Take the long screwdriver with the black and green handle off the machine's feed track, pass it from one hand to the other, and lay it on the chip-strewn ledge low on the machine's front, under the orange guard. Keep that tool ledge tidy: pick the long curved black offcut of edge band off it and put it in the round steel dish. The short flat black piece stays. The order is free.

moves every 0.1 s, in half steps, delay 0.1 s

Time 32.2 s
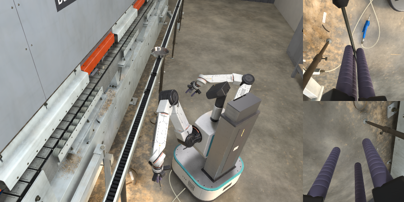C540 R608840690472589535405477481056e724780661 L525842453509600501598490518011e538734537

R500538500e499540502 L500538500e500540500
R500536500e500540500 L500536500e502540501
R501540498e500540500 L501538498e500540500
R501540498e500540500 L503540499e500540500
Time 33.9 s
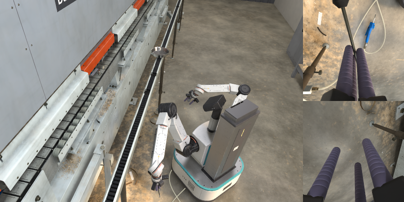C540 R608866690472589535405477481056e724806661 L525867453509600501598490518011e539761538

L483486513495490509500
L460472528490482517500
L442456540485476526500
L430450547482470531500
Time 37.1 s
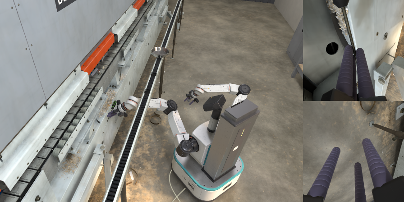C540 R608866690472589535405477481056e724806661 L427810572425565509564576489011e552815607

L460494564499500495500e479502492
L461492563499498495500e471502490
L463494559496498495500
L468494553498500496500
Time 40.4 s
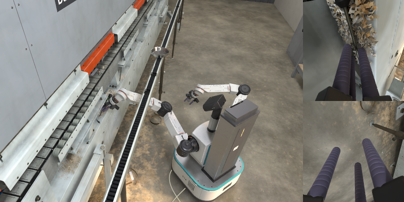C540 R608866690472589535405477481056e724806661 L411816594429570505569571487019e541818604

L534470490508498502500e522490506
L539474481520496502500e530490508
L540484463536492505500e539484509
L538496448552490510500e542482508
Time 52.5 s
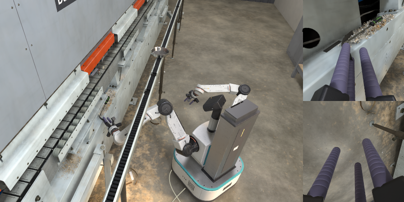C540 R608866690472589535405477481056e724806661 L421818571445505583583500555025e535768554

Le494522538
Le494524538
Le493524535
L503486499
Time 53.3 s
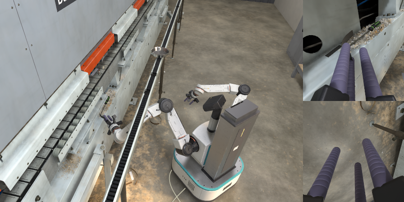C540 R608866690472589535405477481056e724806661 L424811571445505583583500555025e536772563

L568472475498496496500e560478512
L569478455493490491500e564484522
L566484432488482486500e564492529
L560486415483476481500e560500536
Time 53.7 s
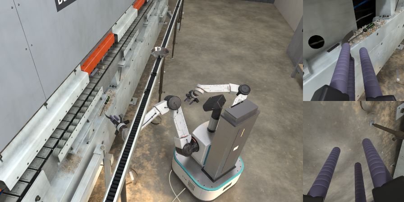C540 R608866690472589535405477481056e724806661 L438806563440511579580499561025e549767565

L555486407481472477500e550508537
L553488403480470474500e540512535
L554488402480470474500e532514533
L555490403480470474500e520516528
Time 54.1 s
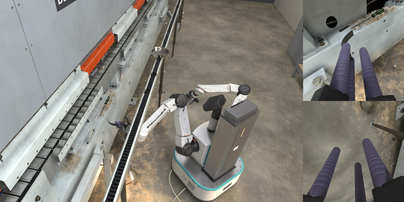C540 R608866690472589535405477481056e724806661 L450803542428532562564496576025e561767572

L560490403480472474500e506520529
L564494403480472474500e486526531
L568496408481474473500e483520525
L574500414484476472500e488510512
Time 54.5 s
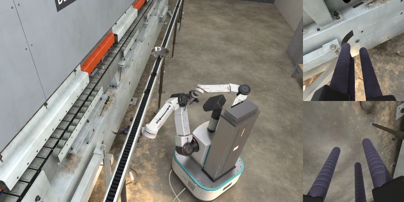C540 R608866690472589535405477481056e724806661 L464802522425553541546497589025e563771578

L579504417486478473500e494504503
L585510423487480471500e491502499
L591512428488482470500e490500497
L594516435491486472500e490498494
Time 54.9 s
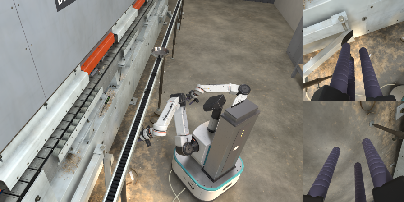C540 R608866690472589535405477481056e724806661 L482803504433570523531498595025e562772579

L598520440494488471500e489496491
L602524446494490471500e501490487
L603526452496490472500e503490488
L604526454497490470500e490492485
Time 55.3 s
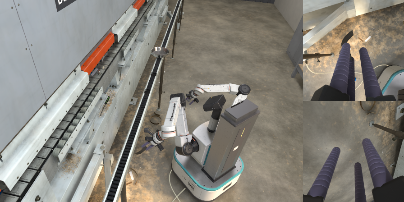C540 R608866690472589535405477481056e724806661 L503807492446583515523498597025e561770576

L601526455497492470500e479494485
L588522461498494476500e475496483
L569518469498496480500
L543510479499496486500
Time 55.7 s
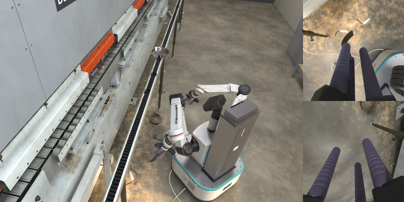C540 R608866690472589535405477481056e724806661 L523812484461591511516495599025e559768573

L517504491500498493500
hold
hold
hold
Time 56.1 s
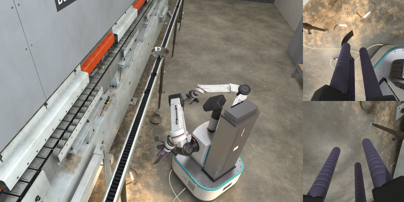C540 R608866690472589535405477481056e724806661 L527813482465593510515495599025e557768572

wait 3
R500494500 L501496498
R500488500e500490500 L501490498e497492501
R501480498e499480502 L499482497e495482501
R499474497e499474502 L499476497e497476501
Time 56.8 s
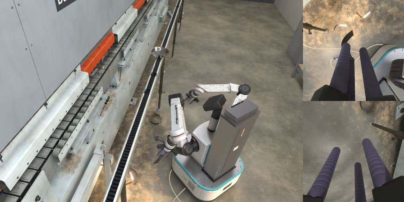C540 R608864690472589535405477481056e724806661 L527812482465593510515495599025e557767572

R500470500e499472502 L501472498e499472502
R500464500e499466502 L500466500e501466503
R501458498e500460500 L500458500e501460503
R501454498e498456499 L501454498e502458501
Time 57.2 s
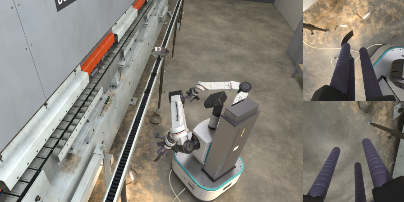C540 R608857690472589535405477481056e724799661 L527805482465593510515495599025e557761572

R500448500e498454499 L501448498e505458499
R500450500e498456499 L499452497e504458500
R501454498e500458500 L499456497e502460501
R501458498e499460502 L501460498e501460503
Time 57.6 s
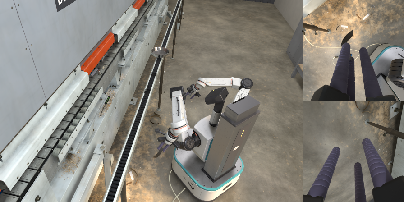C540 R608847690472589535405477481056e724789660 L527794482465593510515495599025e558751571

R501456498e499458502 L501458498e501460503
R498458499e499460502 L500460500e499460502
R498458499e499460502 L498462499e499462502
R500458500e500460500 L499460497e502462501
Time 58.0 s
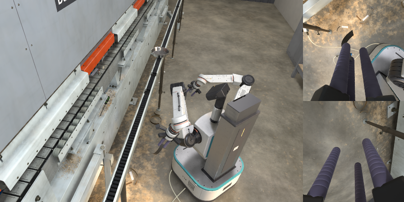C540 R608837690472589535405477481056e724780661 L527785482465593510515495599025e558742571

R501458498e500460500 L501460498e502462501
R501460498e499462502 L501462498e499462502
R501462498e499462502 L501462498e498462503
R501458498e500460500 L501458498e499460502
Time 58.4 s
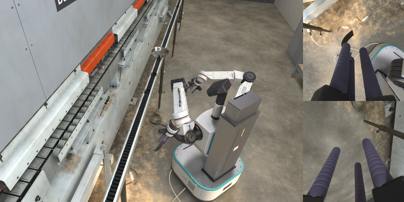C540 R608829690472589535405477481056e724772661 L527776482465593510515495599025e558733571

R500456500e500458500 L501458498e499460502
R500458500e497458501 L499460497e499460502
R499456497e497458501 L498458499e501460503
R499456497e499458502 L500458500e501460503
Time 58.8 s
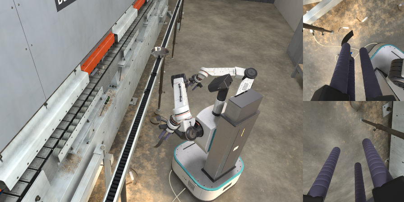C540 R608820690472589535405477481056e724762660 L527767482465593510515495599025e558724571

R501458498e499460502 L501460498e499460502
R500456500e500458500 L501458498e502460501
R500456500e500458500 L501458498e502460501
R501458498e499460502 L501460498e499460502
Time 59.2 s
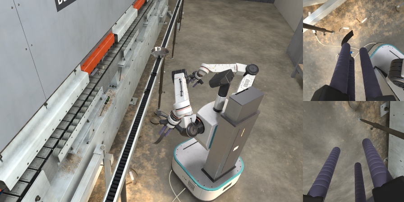C540 R608810690472589535405477481056e724753660 L527758482465593510515495599025e558715571

R501458498e499458502 L499458497e499460502
R501458498e500458500 L499458497e499460502
R501456498e499458502 L501458498e501460503
R500458500e499458502 L501460498e499460502
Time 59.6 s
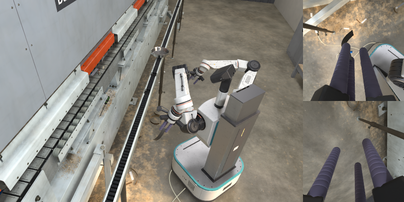C540 R608801690472589535405477481056e724744660 L527749482465593510515495599025e558706571

R498458499e497458501 L501460498e499460502
R499456497e497460501 L499460497e501460503
R501456498e500460500 L499458497e501460503
R501458498e500460500 L501458498e501460503
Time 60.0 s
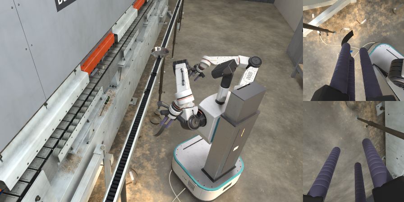C540 R608792690472589535405477481056e724735661 L527740482465593510515495599025e558697571

R501458498e499460502 L501460498e499462502
R501458498e497460501 L501460498e501462503
R500460500e497460501 L499462497e499462502
R498458499e497458501 L499460497e501462503
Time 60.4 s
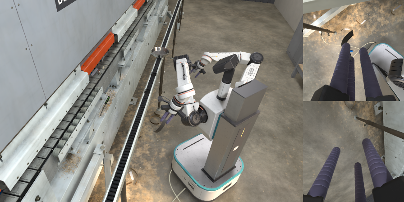C540 R608783690472589535405477481056e724726660 L527731482465593510515495599025e558688571

R499458497e499460502 L501460498e501462503
R501458498e500460500 L501458498e501462503
R501460498e500462500 L501462498e498462503
R501460498e499462502 L499464497e498462503
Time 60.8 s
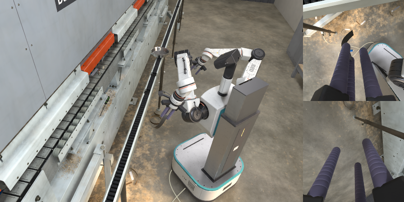C540 R608775690472589535405477481056e724717660 L527722482465593510515495599025e558679571

R501464498e499462502 L499466497e496462502
R501470498e498462503 L501470498e492464505
R499476497e499472502 L501476498e495474504
R498482499e499482502 L501482498e501484503
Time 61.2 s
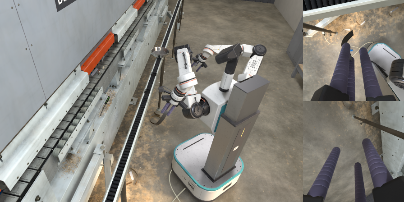C540 R608768690472589535405477481056e724709661 L527715482465593510515495599025e557671572

R500488500e499492502 L501490498e501492503
Re500496500
hold
hold
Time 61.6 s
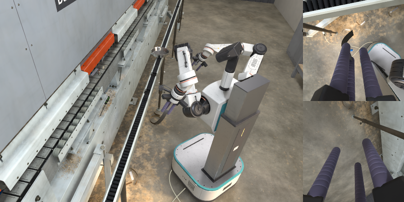C540 R608766690472589535405477481056e724706661 L527714482465593510515495599025e556668572

hold
hold
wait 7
L484478495496510491500
L468456495491522481500
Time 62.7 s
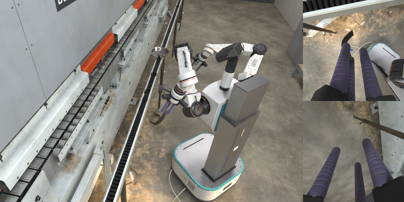C540 R608766690472589535405477481056e724706661 L527713482466594510516495599025e557668572

L454442491486530473500e481494482
L447432492483536469500e474492473
L440428499486540469500e478488466
L436432511490542471500e487484462
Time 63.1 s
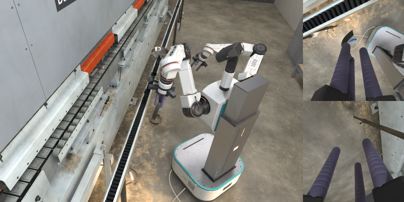C540 R608766690472589535405477481056e724706661 L516699481489599504539500592025e553666567

L431446534500542477500e501482463
L429464558509540485500e512478463
L434482577518536492500e526476464
L438496589524532498500e533476464
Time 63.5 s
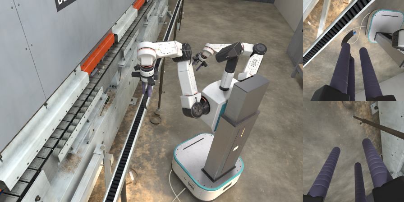C540 R608766690472589535405477481056e724706661 L501689491507600505565491576025e552663559

L444506595530528501500e532478465
L448514599533524503500e524482468
L450518600535522504500e515488471
L450518600535520504500e505492475
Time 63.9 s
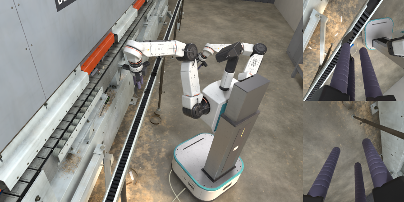C540 R608766690472589535405477481056e724706661 L489691512510597524579478557025e558658552

L450518600536520505500e496494479
L452518601535522507500e487498483
L452518601534522506500e479502488
L454516601535520504500e471504490
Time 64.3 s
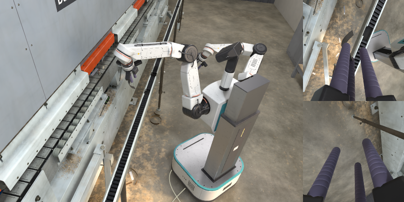C540 R608766690472589535405477481056e724706661 L478695534513589544588469536025e557657547

L459516601535520504500e469506493
L465516602533520503500e468510500
L474514608530520501500e469512505
L483512608528518500500e473512510
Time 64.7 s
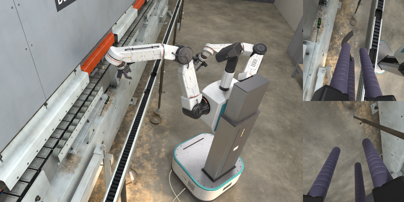C540 R608766690472589535405477481056e724706661 L469699557521576561592464513025e551658545

L496508609524516498500e482510515
L506506608521516496500e486510520
L518506608519516495500e492510525
L528504605516514493500e500510528
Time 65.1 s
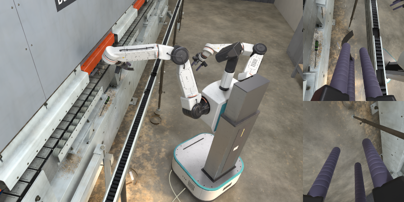C540 R608766690472589535405477481056e724706661 L469701581531565569592462494025e547660548

L538502601511512493500e508504521
L546500599509512493500e512500514
L553498594505512491500e517500522
L558498590503510490500e519504530
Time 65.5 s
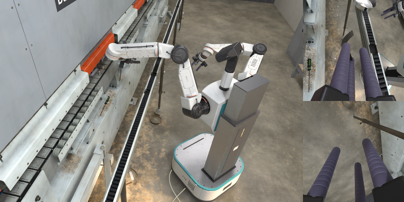C540 R608766690472589535405477481056e724706661 L478701604542558570589458482025e549661552

L558498590502508489500e520506533
L558496590501510491500e517508531
L559494588502510492500e514510531
L559496588503510490500e511512532
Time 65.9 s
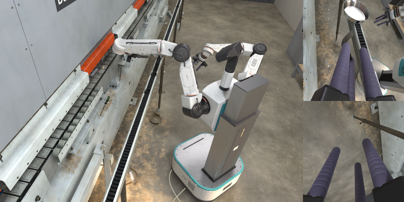C540 R608766690472589535405477481056e724706661 L491701624551555566584452475025e553662558

L559498588502510489500e507514532
L556496589501510491500e500512523
L558496587502510492500e496512519
L558496587503508490500e495516525
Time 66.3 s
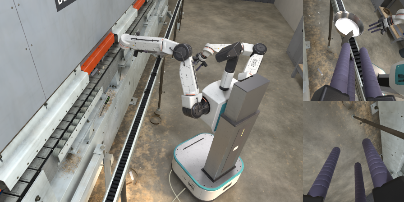C540 R608766690472589535405477481056e724706661 L504701644560551562578446468025e556664564

L558496587502508489500e494520534
L555494584501510491500e492522537
L545496569502508492500e486518524
L533498550503504495500e483514513
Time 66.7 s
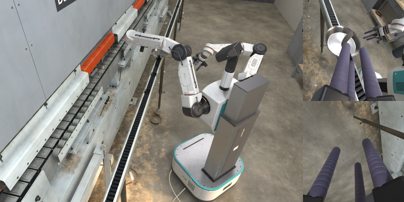C540 R608766690472589535405477481056e724706661 L517700664568546557571441462025e555668571

L516496524502502497500e489510507
hold
L499498497
hold
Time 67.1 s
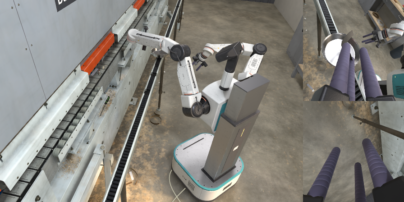C540 R608766690472589535405477481056e724706661 L520700669570544556569440461025e553669572

hold
hold
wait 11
L498516496
L498532496
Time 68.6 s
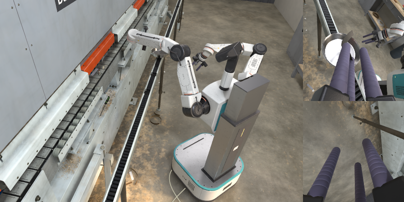C540 R608766690472589535405477481056e724706661 L520700669570544556570440461025e553669572

L498540496
L500538496
L500532496e504510516
L499524497
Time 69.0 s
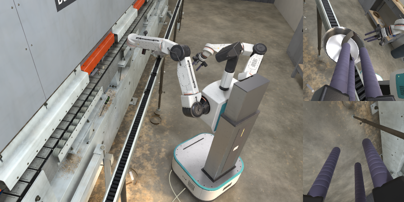C540 R608766690472589535405477481056e724706661 L519709668570544557569440461025e553670573

L499520497
L499516497
L499508497
L499502497500500500513
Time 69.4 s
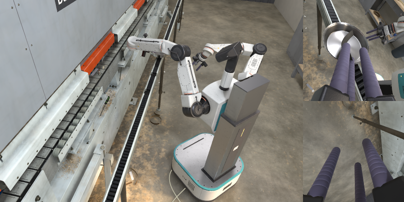C540 R608766690472589535405477481056e724706661 L519714668570544556569440461025e554671575

hold
hold
hold
hold
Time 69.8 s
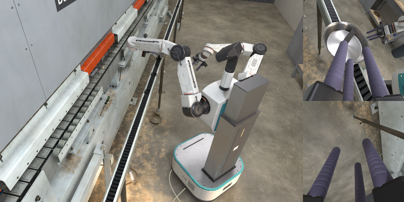C540 R608766690472589535405477481056e724706661 L519714668570544556569440461038e554671576

hold
hold
L490490489
L479482481502500501504
L469474470505502503500e478500487
